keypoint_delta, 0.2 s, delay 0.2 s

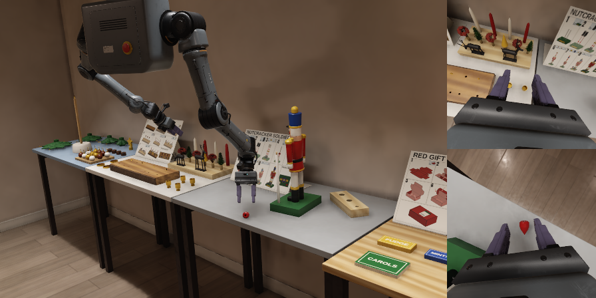R 51 671 1813, -8 88 -47, -99 0 15, 52. L -282 453 2323, 52 68 52, 71 0 -71, 47. Base. Camera 1532, -2 23 97, 100 7 0

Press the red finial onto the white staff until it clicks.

R507506499481497490486498510 L500500500 B500500500
